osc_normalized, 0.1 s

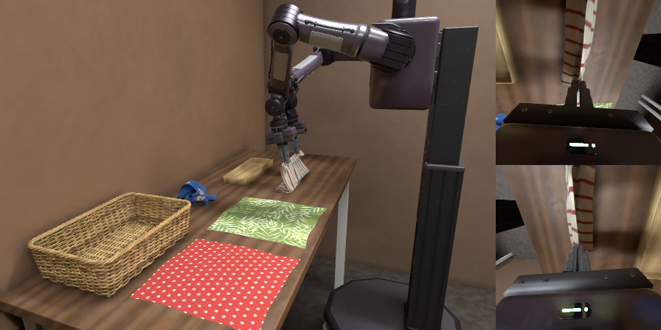R 420 -66 114, -19 0 -98, 98 0 -19, 2. L 421 74 112, -19 0 -98, -98 0 19, 5. Base. Camera 28 1334 489, 38 -88 -29, -92 -39 -3

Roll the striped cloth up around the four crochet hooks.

[0.045, -0.001, -0.019, -0.001, 0.027, -0.001, 0.95, 0.043, 0.001, -0.015, 0.005, 0.020, 0.000, 0.93, 0.000, 0.000, 0.000]
